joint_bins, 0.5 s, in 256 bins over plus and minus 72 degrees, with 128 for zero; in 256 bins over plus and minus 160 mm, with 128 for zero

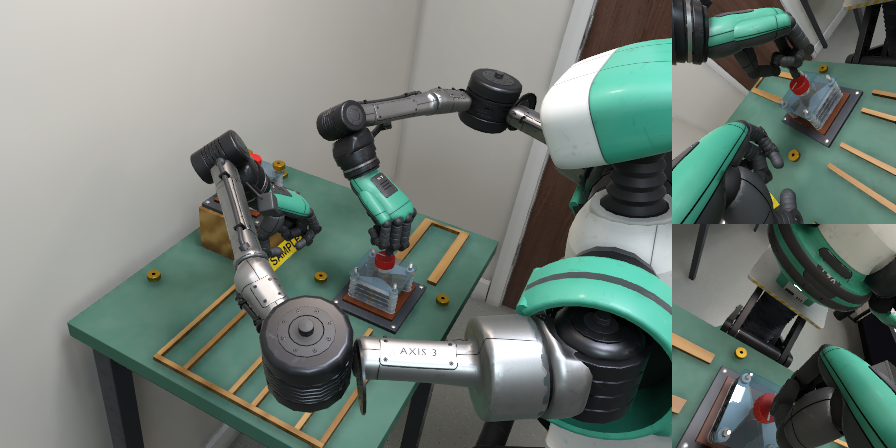R joints 109 23 -89 90 132 -101 -100, 401 -16 113, 0 1 -100, -99 14 0, 0, tips 28 51 84, 16 54 126, 6 44 78, -10 41 73, -24 39 72. L joints 97 33 -74 77 118 -91 -71, 532 79 102, -1 0 -100, 45 89 0, 13, tips 17 -27 107, 17 -67 108, 6 -44 74, -10 -40 66, -21 -39 59. Torso joints 165. Base. Camera 127 748 709, 36 -74 -57, -87 -48 8

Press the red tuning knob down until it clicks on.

127 128 128 128 127 128 128 0 127 126 127 128 124 127 128 128 127 128 128 127 129 128 126 128 128 128 128 128 128 128 37 128 128 128 128 128 128 128 128 128 128 128 128 128 128 128 128 128 128 128
